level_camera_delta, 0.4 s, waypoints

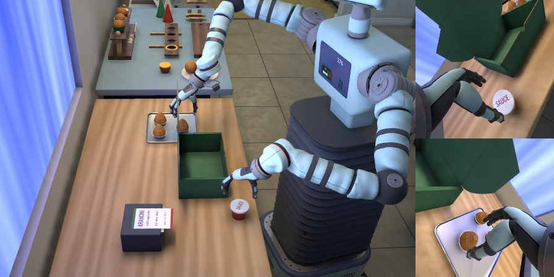R -54 894 1357, 1 100 0, -92 1 -39, 68, tips 13 -1 104, 18 79 105, 3 80 105. L 130 891 928, 0 100 0, 96 0 -26, 74, tips 13 4 104, 18 -83 105, 3 -82 106. Base. Camera 989, 2 60 80, 100 -4 0

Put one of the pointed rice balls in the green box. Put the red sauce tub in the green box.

R488504507500500500501t500500500i500500500m500500500 L500500500500500500501t500500500i500500500m500500500 B500500500
